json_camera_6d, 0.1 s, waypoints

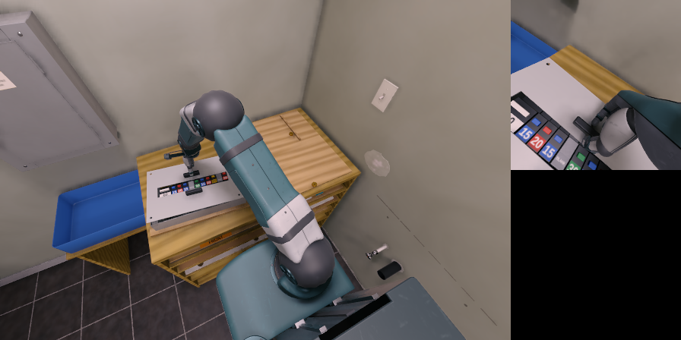R -289 5 917, -3 83 55, -33 -53 78, 13, tips 15 27 124, 15 67 125, 6 43 73. Base. Head -24 54. Camera 870, 0 -59 -81
{"arm": {"position": [-0.289, 0.005, 0.917], "rotation": [-0.945, 0.159, -0.285, -0.326, -0.529, 0.783], "gripper": 0.013, "thumb": [0.015, 0.027, 0.124], "index": [0.015, 0.067, 0.125], "middle": [0.006, 0.043, 0.073]}, "base": [0.000, 0.000, 0.000], "head": [-0.426, 0.941]}

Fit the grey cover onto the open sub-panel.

{"arm": {"position": [-0.279, 0.002, 0.895], "rotation": [-0.941, 0.108, -0.322, -0.318, -0.614, 0.722], "gripper": 0.013, "thumb": [0.016, 0.027, 0.124], "index": [0.015, 0.067, 0.125], "middle": [0.006, 0.043, 0.074]}, "base": [0.000, 0.000, 0.000], "head": [-0.425, 0.940]}
